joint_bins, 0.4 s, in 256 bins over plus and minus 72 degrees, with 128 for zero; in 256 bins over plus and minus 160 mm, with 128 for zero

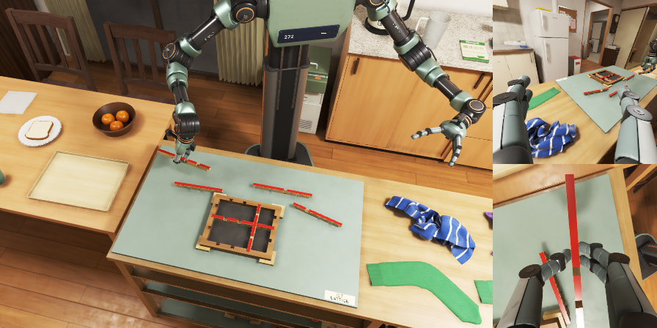R joints -11 53 98 40 -94 -138, 338 -535 100, -15 -22 -96, -82 57 0, 6, tips 0 -11 145, 12 12 147, -12 12 146. L joints 17 40 65 122 -74 -1, 589 346 283, 52 -85 -11, -85 -52 1, 126, tips 0 75 145, 12 -74 147, -12 -74 147. Torso joints 826. Base. Camera 1304 -434 1290, -60 10 -80, 17 99 0

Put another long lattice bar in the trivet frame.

159 104 107 115 105 170 0 128 127 128 128 128 128 128 129 128 127 128 129 129 129 128 255 128 128 128 128 128 128 128 128 128 128 128 128 128
